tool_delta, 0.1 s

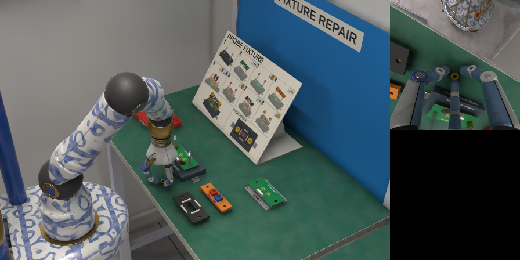R -98 1115 1245, -1 100 0, -50 0 87, 25, tips 0 -21 147, 17 10 147, -19 11 146. Base. Camera 1131, 0 60 80, 100 0 0

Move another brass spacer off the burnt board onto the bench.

R500500500500500500503t500499500i502501500m499501500 B500500500
